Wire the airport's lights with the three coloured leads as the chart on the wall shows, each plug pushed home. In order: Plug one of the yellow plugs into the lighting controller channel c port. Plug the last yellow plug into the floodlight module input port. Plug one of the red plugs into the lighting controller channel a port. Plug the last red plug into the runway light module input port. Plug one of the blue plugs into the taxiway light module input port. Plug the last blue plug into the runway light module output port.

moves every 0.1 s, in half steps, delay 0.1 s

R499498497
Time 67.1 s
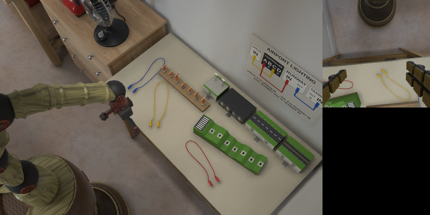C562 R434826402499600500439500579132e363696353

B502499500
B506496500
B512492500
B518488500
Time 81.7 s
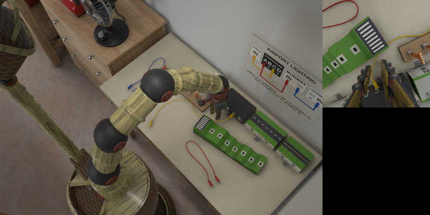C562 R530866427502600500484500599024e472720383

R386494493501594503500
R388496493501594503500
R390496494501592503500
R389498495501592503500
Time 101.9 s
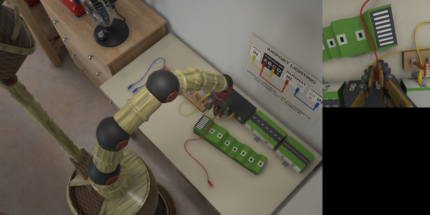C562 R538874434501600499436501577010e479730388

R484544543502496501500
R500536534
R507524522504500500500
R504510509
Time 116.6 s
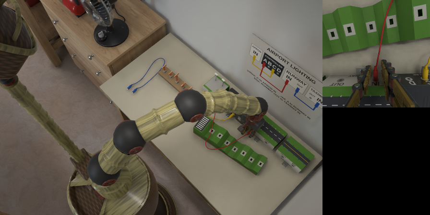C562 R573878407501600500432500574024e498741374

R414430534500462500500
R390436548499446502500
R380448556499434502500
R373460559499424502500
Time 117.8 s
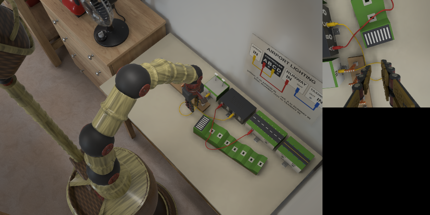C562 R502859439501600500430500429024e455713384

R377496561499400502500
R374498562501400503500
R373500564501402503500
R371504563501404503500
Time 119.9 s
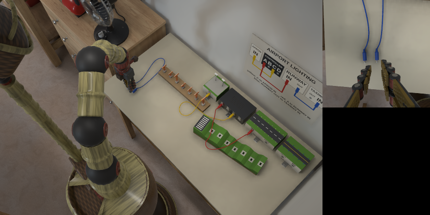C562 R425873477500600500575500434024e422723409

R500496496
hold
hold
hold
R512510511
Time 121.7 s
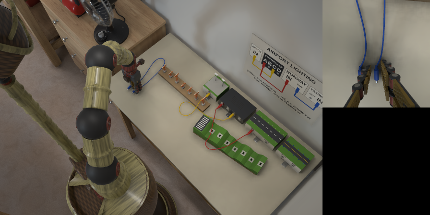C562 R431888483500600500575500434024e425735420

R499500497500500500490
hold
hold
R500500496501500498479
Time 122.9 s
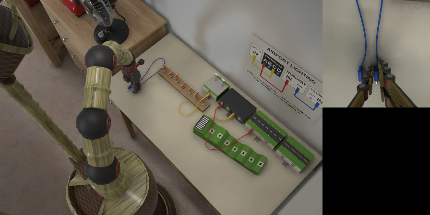C562 R431888483500600500575500434010e425734419

R493428492500504500500
R486398484500512500500
R477380472500520500500
R471370457499528502500
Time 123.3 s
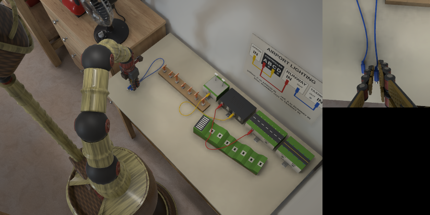C562 R429874481501600501572500430010e423722409

R477370440497534501500
R498378422497538501500
R526398405497542501500
R549418390497546501500
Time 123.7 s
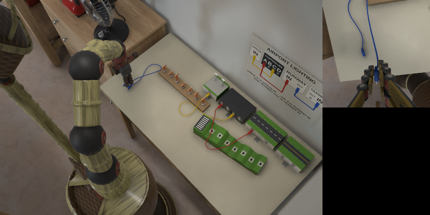C562 R427849468501600501554501416010e421706388

R567436384497548501500
R573450380497550501500
R577464378497554501500
R577474376496558498500
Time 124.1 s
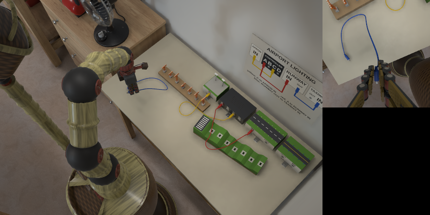C562 R440838446499600501523502403010e423698365

R580482375496560498500
R584488377496560498500
R586496376496562498500
R588500377496564498500
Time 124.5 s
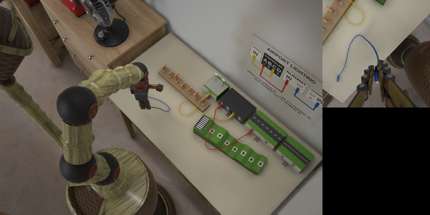C562 R457835422499600502482501402010e422696350

R589506380496566498500
R591508381496568498500
R593514382495568497500
R593516384495568497500
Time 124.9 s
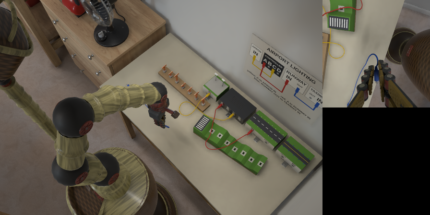C562 R475836399498600502440500420010e422695345

R594520387495568497500
R596522388496568498500
R599526390496568498500
R602526393496568498500
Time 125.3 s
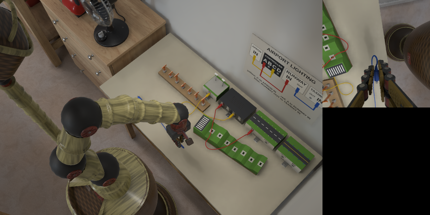C562 R495841378498600501410499455010e432697346

R603528396495566497500
R605530400495566497500
R608532403497564496500
R611534407497562496500
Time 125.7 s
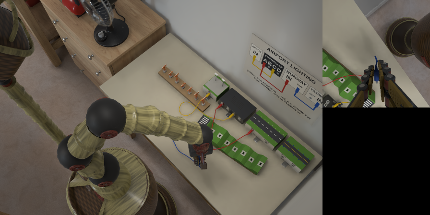C562 R516847358499600501400499500010e450702345

R613536411496560498500
R617538417496558498500
R621538426497556496500
R623538434497552496500
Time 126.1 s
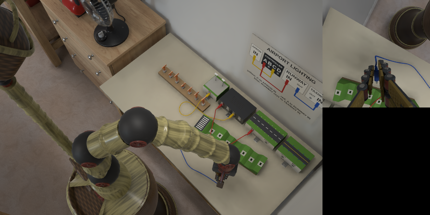C562 R540855342498600501408498540010e471711340

R627538445497550496500
R632538457499546497500
R636538479499538497500
R635538506499524497500
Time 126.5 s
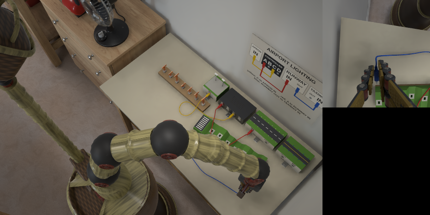C562 R566863332498600500426499567010e492726336

R630540533497514496500
R623540554498508495500
R609540563500506496500
R595538564500504496500
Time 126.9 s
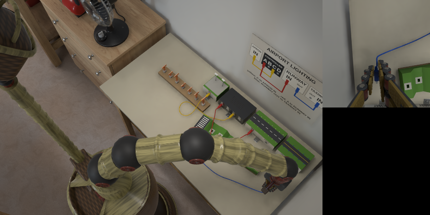C562 R592871340498600499433499574010e508743340

R579538560502504496500
R565536553
R550532542
R537526533
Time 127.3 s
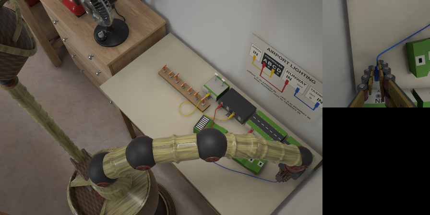C562 R608879351499600500435499576010e517759346

R522518523
R510506512
hold
hold
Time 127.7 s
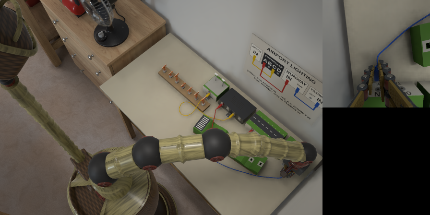C562 R612883355500600500435500576010e519763347

hold
hold
hold
R496496503
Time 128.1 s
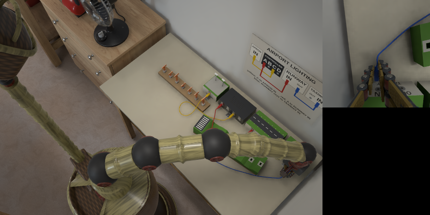C562 R612883355500600500435500576010e519763347

hold
hold
hold
R502494508
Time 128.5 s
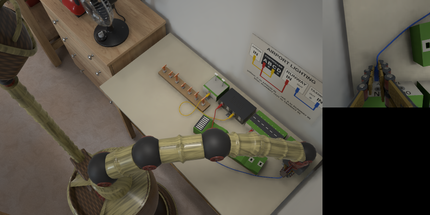C562 R612883355500600500435500576010e519763347

R509494516499498497500
R513494518
R511494513
R507492508
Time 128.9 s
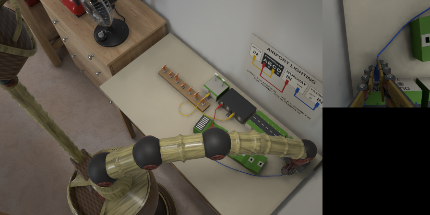C562 R614882358501600500434501575010e520765349

R507492508
R508490511
R510488512
R511488513
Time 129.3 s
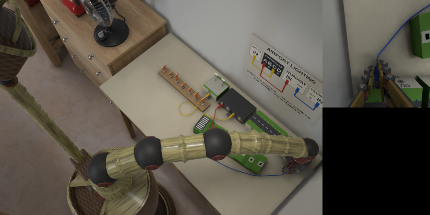C562 R615882359499600499434500575010e521767350

R513490514
R513490514
R514490512
hold
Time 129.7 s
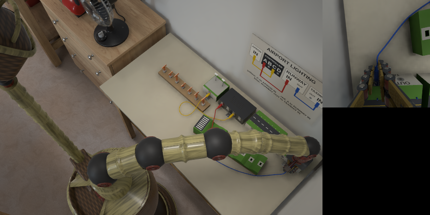C562 R616882360499600499434500575010e522769350

hold
R502494505
R497496501503500495514
R496496500502500496500
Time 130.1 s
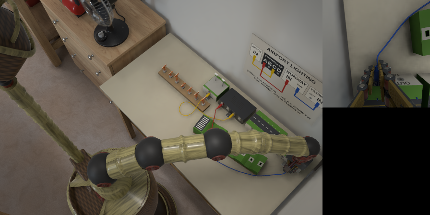C562 R616882360500600500434500575010e521768350

hold
hold
hold
hold
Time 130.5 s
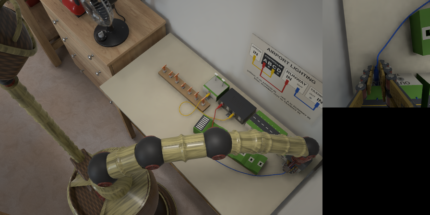C562 R616882360501600500434500575021e521767350

hold
hold
R496494500
R486478501
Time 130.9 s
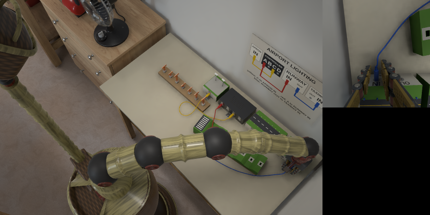C562 R616882360501600500434500575024e521766350

R469458506500496500500
R439442517500488500500
R409440526500476500500
R385448536500464500500
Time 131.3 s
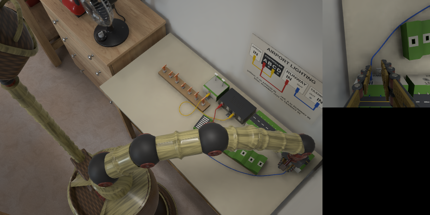C562 R606873363501600500428501569024e513751351

R375458542499458502500
R371468547499452502500
R373474548499446502500
R370478549500442504500
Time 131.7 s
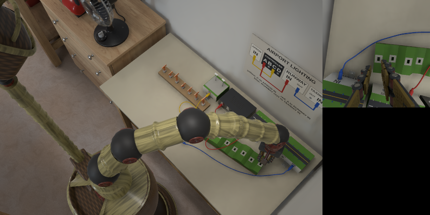C562 R580867371502600500410502543024e497732355

R370482549500438504500
R370486549500436504500
R369490550499436502500
R369492550499436502500
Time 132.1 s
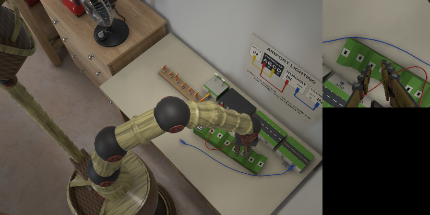C562 R554864380501600500400501501024e482721359

R369494550499436502500
R369496550501438503500
R371500551501440503500
R372502549501444503500
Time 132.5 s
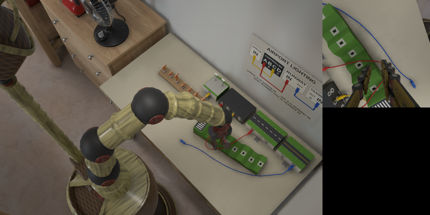C562 R528864390502600500409502459024e467713362

R372506549499448502500
R377510548501454503500
R385514545501460503500
R400518539501470503500
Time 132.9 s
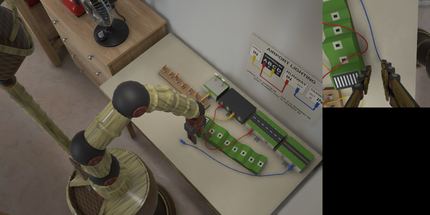C562 R503866399502600500427501431024e455710366

R414522534501480503500
R437526525
R458528516
R477520506
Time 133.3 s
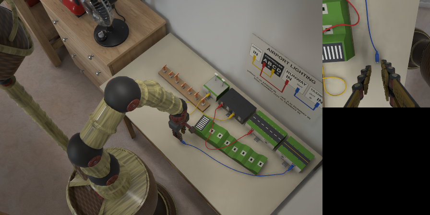C562 R489872405501600499434500425024e451711371

hold
hold
hold
hold
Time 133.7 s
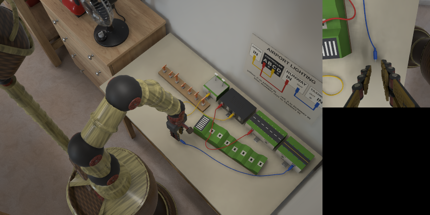C562 R488873405501600500433500425024e452711371

hold
R504498497
hold
hold
R499496497500498500500
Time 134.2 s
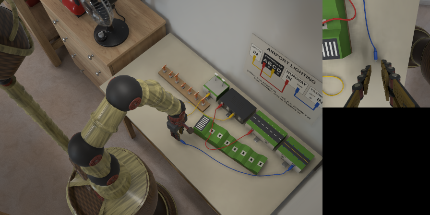C562 R489873405500600500433500425024e452712371

hold
hold
R512512486
R525526475500502500500
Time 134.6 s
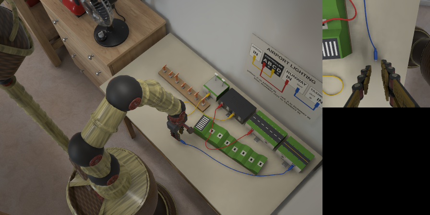C562 R489873405500600500434500425024e453712372

R529542470
R528548477
R516548483
R506542492
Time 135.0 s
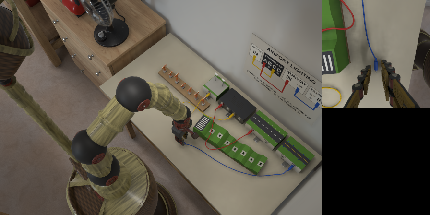C562 R495882400500600500433500425024e462718374

R500530496
R499520497
R499508497
R499502497
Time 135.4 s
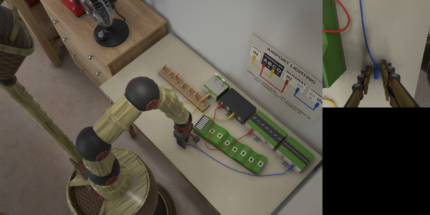C562 R495888400500600500433500425024e464722376

hold
hold
R499502497502500501490
R499502497502500501490e501506498
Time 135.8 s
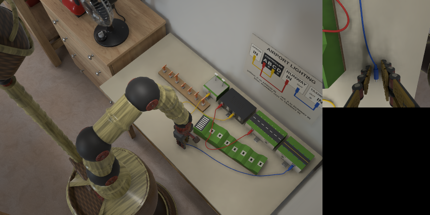C562 R495888400500600500433500425024e465722376

R499502497501502498490e500506500
Re501504503
hold
R502500501500500500481
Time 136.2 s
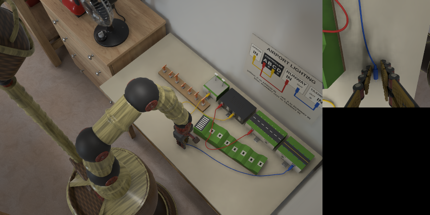C562 R495888399500600500433500426016e464722376

hold
hold
hold
hold
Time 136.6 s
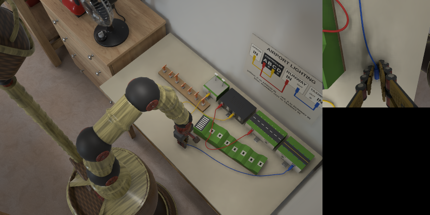C562 R495888400500600500433500426013e464722376

hold
hold
hold
hold
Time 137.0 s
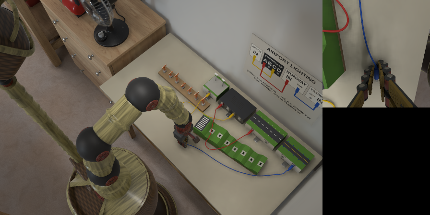C562 R495889400500600500433500426010e464722376

R502488496
R503468495
R512446486500504500500
R528428472500514500500
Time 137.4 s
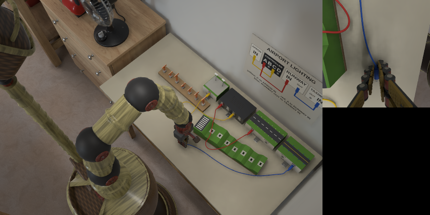C562 R496885399500600500433500426010e461718373

R548428457500526500500
R569436446500538500500
R581454437499546502500
R591466435500552500500
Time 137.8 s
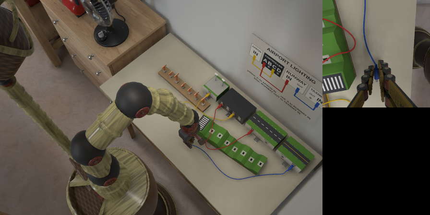C562 R506872391500600501420501441010e461712363

R593478436498558499500
R596482440498562499500
R598484448498566499500
R605484456498568499500
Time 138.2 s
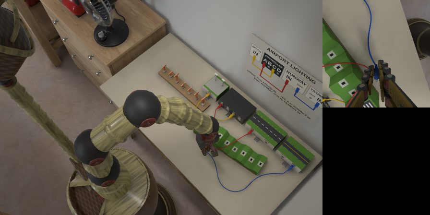C562 R525867379500600501403500477010e469714357

R607482469498568499500
R610480486498568499500
R608478501498566499500
R608480514498564499500
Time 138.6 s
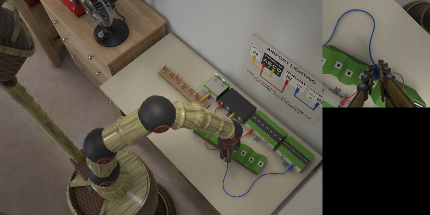C562 R547864375499600501403499524010e480719356

R608484523499560497500
R606490531499556497500
R604500535499550497500
R600510537499544497500
